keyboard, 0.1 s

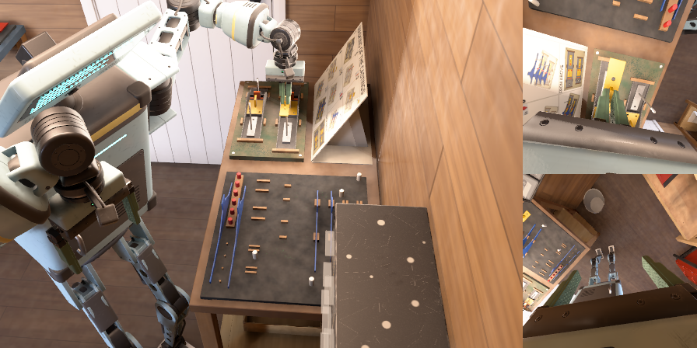R -277 634 503, 0 100 0, -62 0 -79, 110. L 31 937 1268, -1 100 -10, -99 0 13, 5. Base. Camera 1124, -3 70 71, 100 5 0

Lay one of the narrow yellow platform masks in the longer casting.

L> d2 f5 w12 x5
